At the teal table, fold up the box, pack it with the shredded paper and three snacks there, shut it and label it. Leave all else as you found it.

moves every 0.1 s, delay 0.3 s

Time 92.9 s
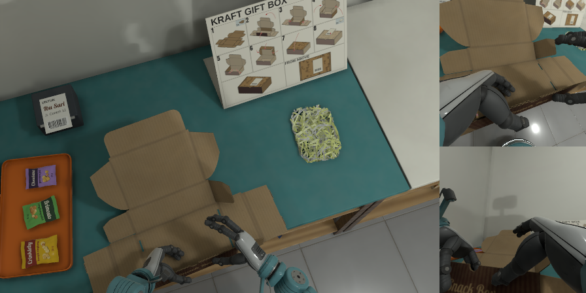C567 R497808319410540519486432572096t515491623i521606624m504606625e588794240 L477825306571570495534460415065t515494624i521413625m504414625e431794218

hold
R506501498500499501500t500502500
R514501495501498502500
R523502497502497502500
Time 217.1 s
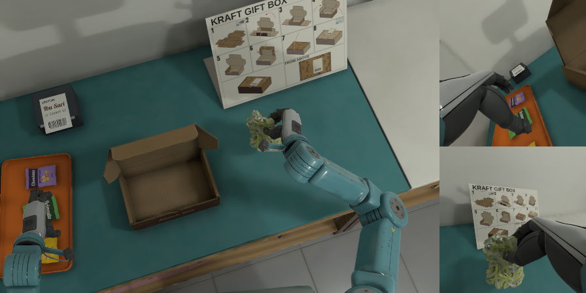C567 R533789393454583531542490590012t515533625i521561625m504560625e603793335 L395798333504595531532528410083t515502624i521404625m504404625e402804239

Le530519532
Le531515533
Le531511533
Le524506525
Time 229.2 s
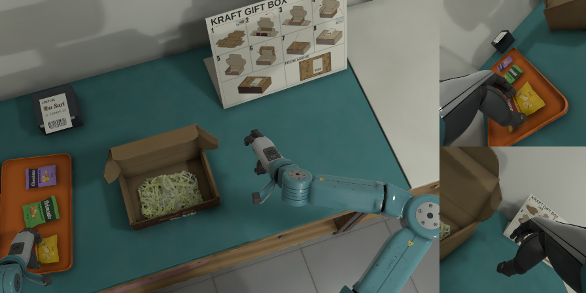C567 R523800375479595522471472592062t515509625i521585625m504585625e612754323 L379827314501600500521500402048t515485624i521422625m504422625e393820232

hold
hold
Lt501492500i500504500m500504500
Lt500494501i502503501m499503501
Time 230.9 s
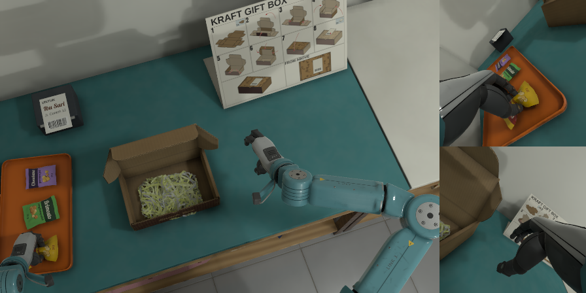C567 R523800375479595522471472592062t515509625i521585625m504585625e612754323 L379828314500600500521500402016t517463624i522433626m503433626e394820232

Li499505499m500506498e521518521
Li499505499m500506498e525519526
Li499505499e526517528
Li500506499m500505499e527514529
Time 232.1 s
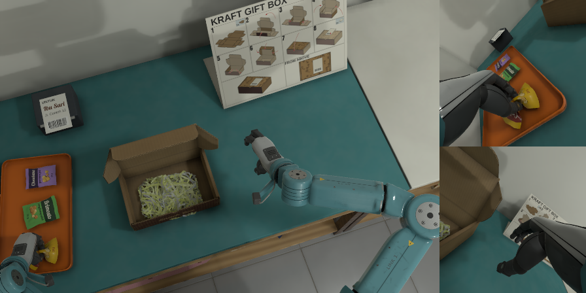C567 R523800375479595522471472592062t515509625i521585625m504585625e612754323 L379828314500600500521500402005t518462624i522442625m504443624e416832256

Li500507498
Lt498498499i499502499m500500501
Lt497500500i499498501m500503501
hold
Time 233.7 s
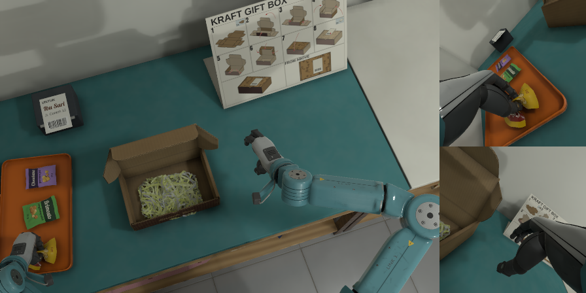C567 R523800376479595522471472592062t515509625i521585625m504585625e612754323 L379825314500600499521500402002t517462625i521443625m503447626e411828255

L499469500e471474493
L499486499e487488496
L500497500
hold
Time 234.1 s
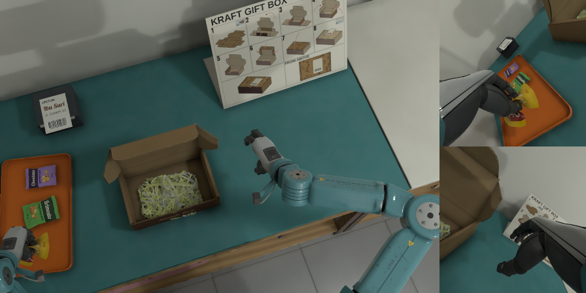C567 R523800375479595522471472592062t515509625i521585625m504585625e612754323 L379806314500600499521499402002t517462625i521443625m503447626e396816253

hold
hold
hold
hold
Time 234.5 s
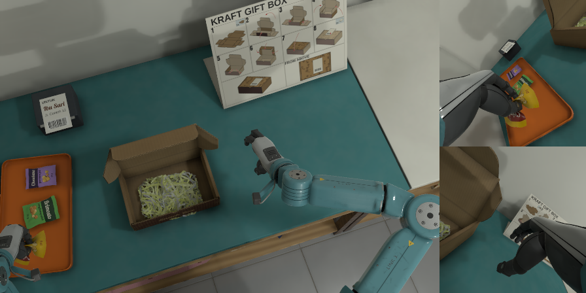C567 R523800375479595522471472592062t515509625i521585625m504585625e612754323 L379805314500600500521500402002t517462625i521443625m503447626e396816253

hold
hold
hold
hold
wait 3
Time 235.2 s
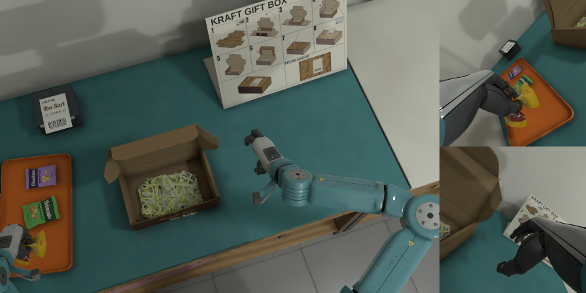C567 R523800375479595522471472592062t515509625i521585625m504585625e612754323 L379805314500600500521500402002t517462625i521443625m503447626e396816253

hold
hold
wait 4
Li499508497
hold
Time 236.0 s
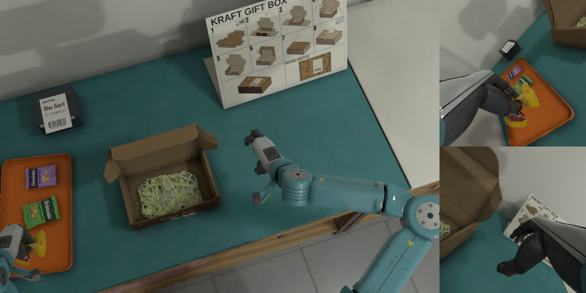C567 R523800375479595522471472592062t515509625i521585625m504585625e612754323 L379805314500600500521500402002t517462625i521443625m503448626e396816253

hold
hold
hold
hold
hold
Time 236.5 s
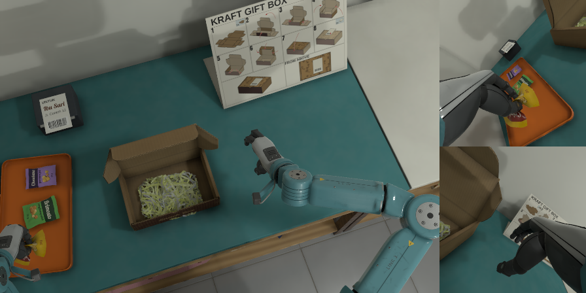C567 R523800375479595522471472592062t515509625i521585625m504585625e612754323 L379805314500600500521500402001t517462625i521443625m503448626e396816253

hold
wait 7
L521498510e498497500
L542497520500501500500e495492501
L552497523500502500500e493488504
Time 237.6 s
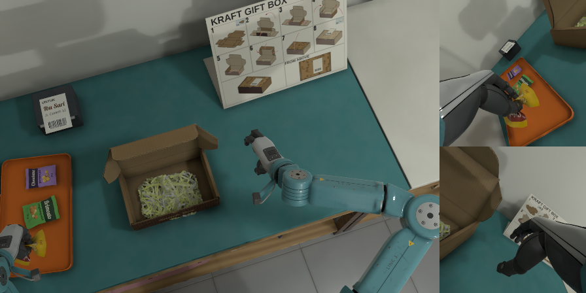C567 R523800375479595522471472592062t515509625i521585625m504585625e612754323 L379805314500600500521500402001t518462625i521443625m503448626e396816253

L552497523e493486509
L552497522501501499500e495483514
L553498522501501499500e497482517
L553498520e500480521
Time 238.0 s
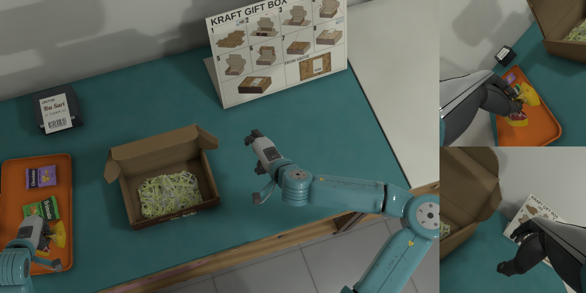C567 R523800375479595522471472592062t515509625i521585625m504585625e612754323 L399804323499600499520499402001t518462625i521443625m503448626e393811255

L553499519500501499500e503479525
L554499518e506478527
L554500518e509477529
L552500519e513476530
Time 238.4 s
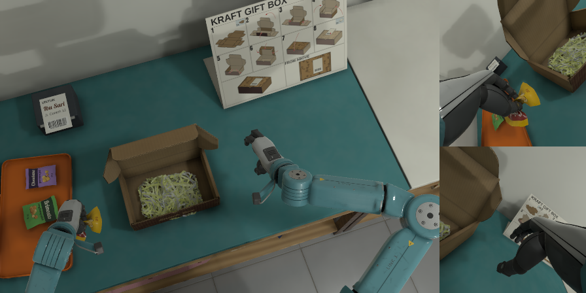C567 R523800375479595522471472592062t515509625i521585625m504585625e612754323 L418804331500600500519500402001t518462625i521443625m503448626e393802264

L551502521e518476532
L550503524e526483533
L549503526
L549503527
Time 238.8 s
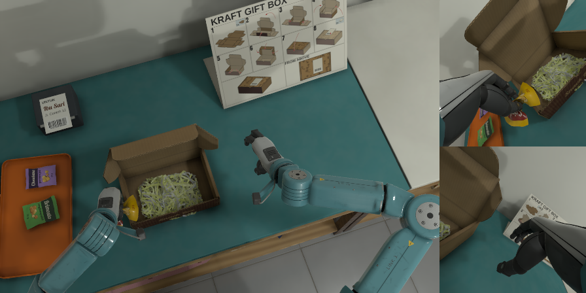C567 R523800375479595522471472592062t515509625i521585625m504585625e612753323 L441804340500600499518499402001t518461624i521443625m503448626e399792278

L548504527
L546508527e537490523
L541514527e531488518
L524526522e520501508
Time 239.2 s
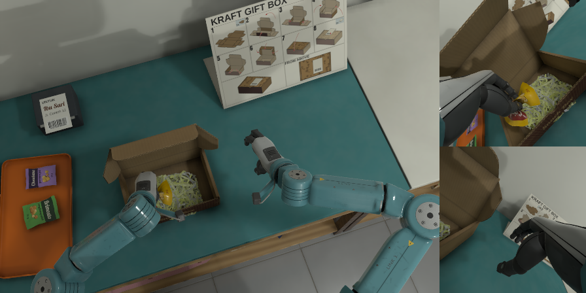C567 R523800375479595522471472592062t515509625i521585625m504585625e612754323 L465806353500600499518499402001t518461624i521443625m503448626e415789292

L508538516e508515499
L499539509
L499531503
L500517500
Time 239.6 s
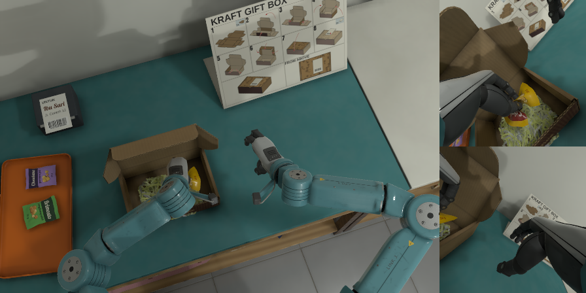C567 R523800375479595522471472592062t515509625i521585625m504585625e612753323 L476814362500600499518499402001t518461624i521443625m503448626e424789296

hold
L499500500
hold
hold
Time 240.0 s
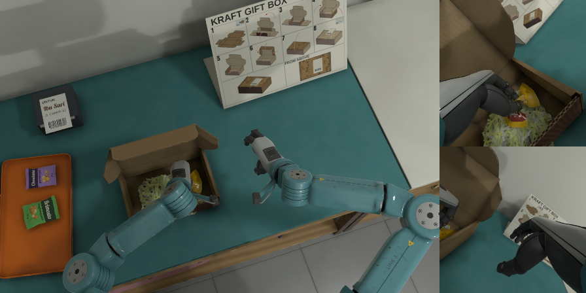C567 R523800375479595522471472592062t515509625i521585625m504585625e612753323 L476825363500600500518500402001t518461624i521443625m503448626e424794295

hold
hold
hold
hold
hold
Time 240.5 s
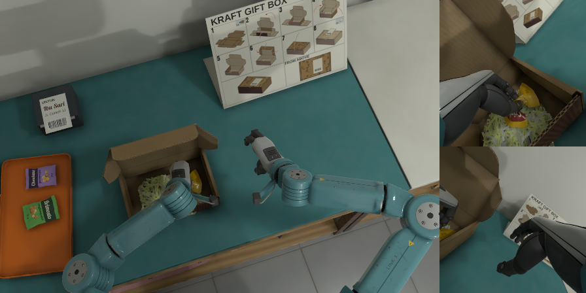C567 R523800375479595522471472592062t515509625i521585625m504585625e612753323 L476825363501600500518500402001t518461624i521443625m503448626e424794294

hold
hold
hold
hold
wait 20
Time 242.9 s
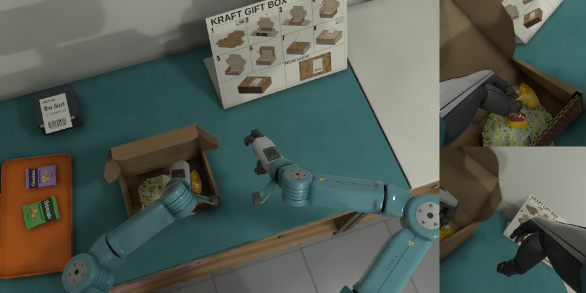C567 R523800375479595522471472592062t515509625i521585625m504585625e612753323 L476825363501600500518500402001t518461624i521443625m503448626e424794294

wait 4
Lt499488495i500507497m501505497
L500499500t498497498i500499499m501497499
Lt497514501i500487501m501487500
L500499500t497524500i500479500m501475500
L500499500t498526500i500480500m500477499
L500498500t499515500i500488500m500484499
Lt500506500i500496500m500494499
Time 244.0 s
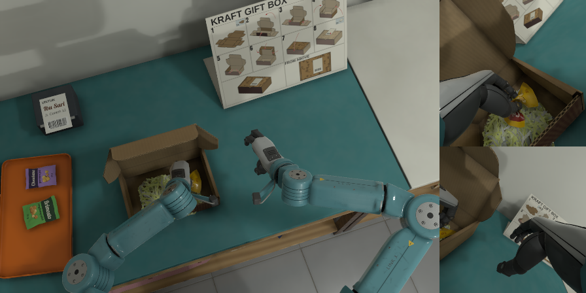C567 R523800375479595522471472592062t515509625i521585625m504585625e612753323 L476824363501600500518500402023t516471625i521432626m504436626e424794295

L500497500
L498487498
L495478495
L486483490
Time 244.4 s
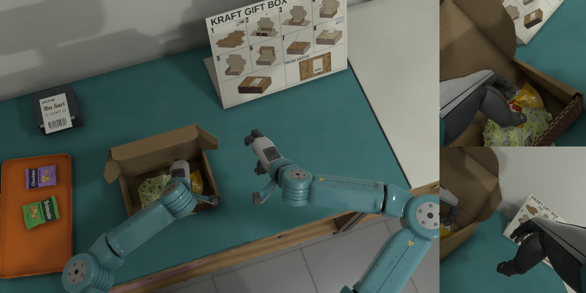C567 R523800375479595522471472592062t515509625i521585625m504585625e612753323 L476824363501600500518500402051t515486624i521420625m504420625e424793295

L478493487
L474499485
L475502485
L479507487e479503487
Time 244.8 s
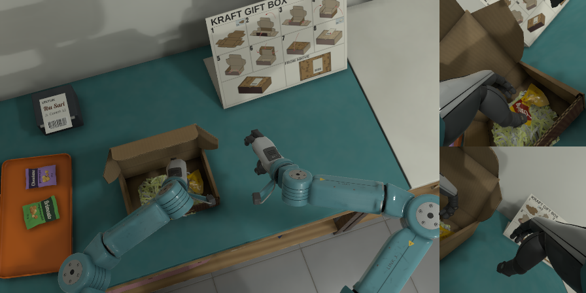C567 R523800375479595522471472592062t515509625i521585625m504585625e612753323 L470817360501600500518500402051t515486624i521420625m504420625e419791293

L484512490
L491515495
L497517498
L500519499
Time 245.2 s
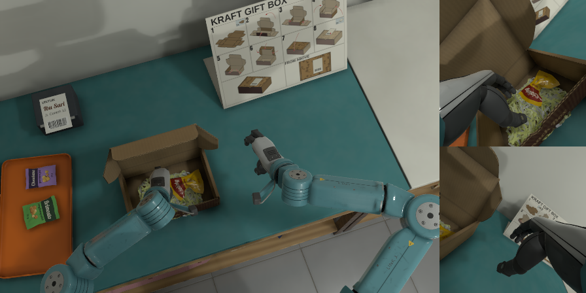C567 R523800375479595522471472592062t515509625i521585625m504585625e612754323 L462819354501600500518500402051t515486624i521420625m504420625e410793287

L500518500
L499511504
L497503508
L497500510
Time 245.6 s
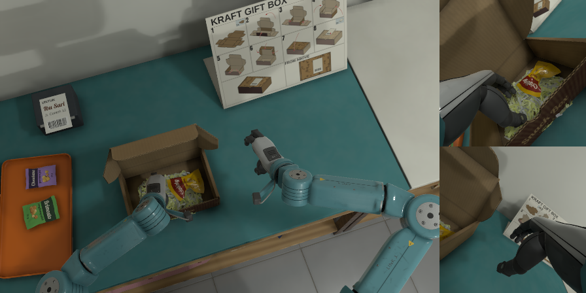C567 R523800375479595522471472592062t515509625i521585625m504585625e612754323 L460827353501600500518500402051t515486624i521420625m504420625e409798285

L497500509
L498500505
hold
hold
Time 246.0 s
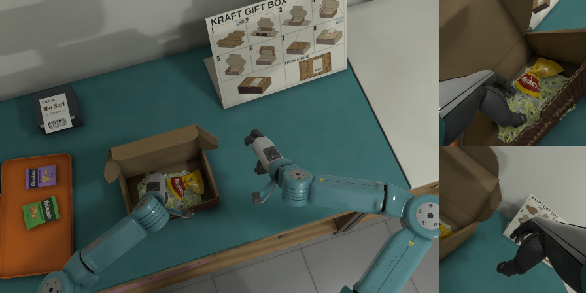C567 R523800375479595522471472592062t515509625i521585625m504585625e612754323 L459828357501600500518500402051t515486624i521421625m504421625e410797285

hold
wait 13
L501500501e505508499
Le514523497
Le522534495
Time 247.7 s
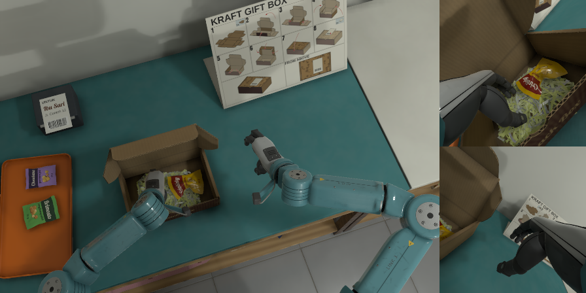C567 R523800375479595522471472592062t515509625i521585625m504585625e612754323 L459828357501600500518500402051t515486624i521420625m504421625e410797285

Le526536495
L500500500500500501500e530533495
Le533530494
L500500500e536526494
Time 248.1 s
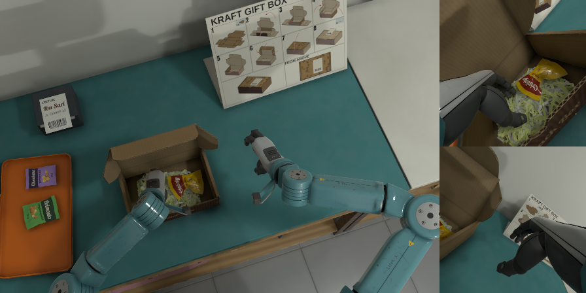C567 R523800375479595522471472592062t515509625i521585625m504585625e612754323 L459828357501600500518500402051t515486624i521421625m504421625e418809284

Le538523494
Le540520494
L500500500e542516494
Le541511495
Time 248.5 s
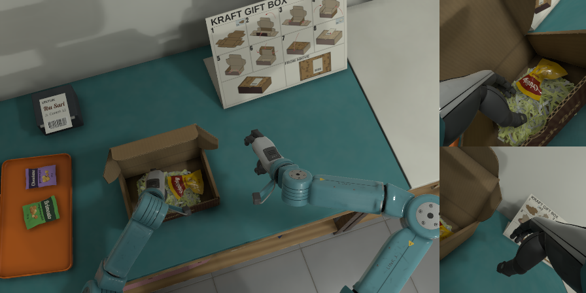C567 R523800375479595522471472592062t515509625i521585625m504585625e612754323 L459828357501600500518500402051t515486624i521420625m504421625e433821282

hold
hold
L499500500
hold
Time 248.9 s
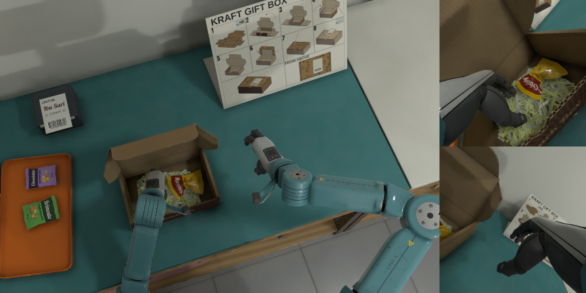C567 R523800375479595522471472592062t515509625i521585625m504585625e612754323 L459828357501600500518499402051t515486624i521420625m504421625e448826280

hold
hold
hold
L500486500t500503500i500497500m500497500e494492507
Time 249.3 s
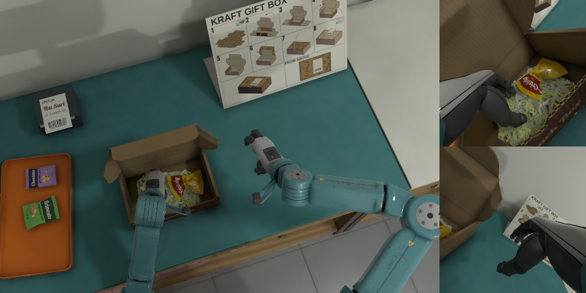C567 R523800375479595522471472592062t515509625i521585625m504585625e612754323 L459828357500600500518500402051t515486624i521420625m504421625e448826280

L500472500e485483515
L497460497e475475520
L491456492e468471519
L480463482e458476508
L469476472e441480495
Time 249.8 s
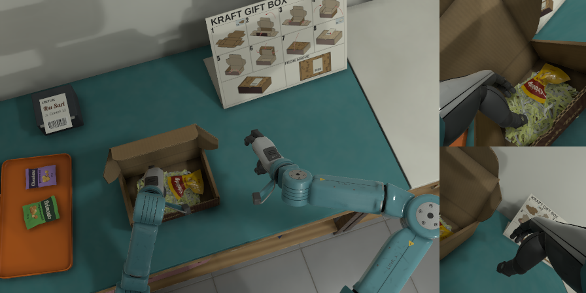C567 R523800375479595522471472592062t515509625i521585625m504585625e612754323 L458818357500600500518500402056t515489625i521418625m504418625e442819285

L461487467e433483483
L458493466499499499500e439486475
L456496469500497499500e445487469
L453497473500495500500e448484464
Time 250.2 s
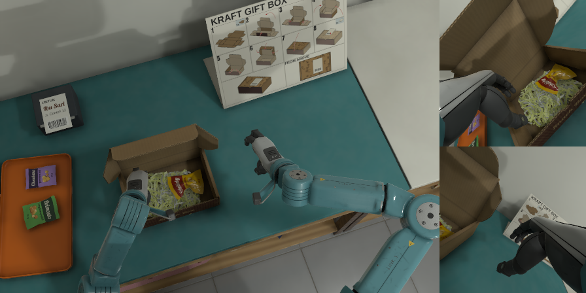C567 R523800376479595522471472592062t515509625i521585625m504585625e612754323 L444806344500600500518500402057t515489625i521418625m504418625e419810284

L450499478499492500500e451479461
L449499483499491500500e455475459
L448499490499492500500e461472460
L447499497500493499500e471476464
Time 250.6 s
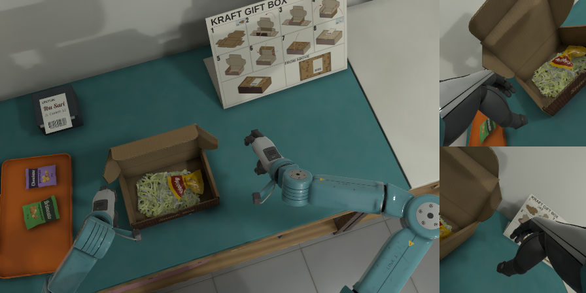C567 R523800375478595522471472591062t515509625i521585625m504585625e612753323 L427805334500600500526500403057t515489625i521418625m504418625e397803269

L446498505e482484475
L447498511500498500500
L449500515
L450503516
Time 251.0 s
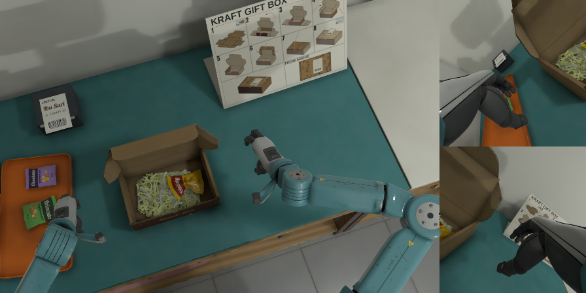C567 R523800375479595522471472592062t515509625i521585625m504585625e612754323 L401804333501600500535500406057t515489625i521418625m504418625e384793254

L455515515
L464526512
L479525507
L493517503
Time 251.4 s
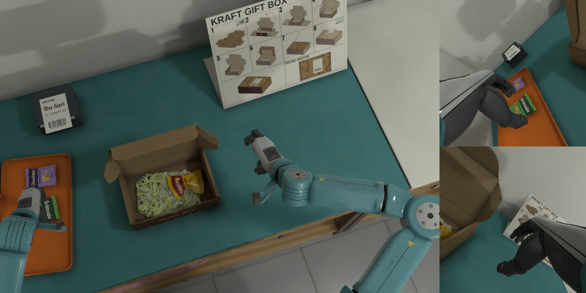C567 R523800375479595522471472592062t515509625i521585625m504585625e612754323 L381808339501600500536499407057t515489625i521418625m504418625e383792252

L500508501
L501503500
hold
hold
